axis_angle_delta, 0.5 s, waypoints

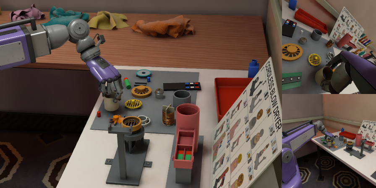R 527 332 55, 0 0 -100, 94 -34 0, 39, tips 15 18 122, 24 71 123, 6 71 123, -8 29 71, -16 30 62. Base. Camera 1076 -865 795, -31 82 -49, 94 33 -4

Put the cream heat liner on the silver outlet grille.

position: 3.2 -4.3 7.9; gripper: 2.4; thumb: 0.2 2.0 -0.4; index: -0.1 -1.0 -0.2; middle: 0.0 -1.0 -0.3; ring: 0.0 -0.1 -0.6; little: 0.1 0.0 -0.2
base: 0.0 0.0 0.0
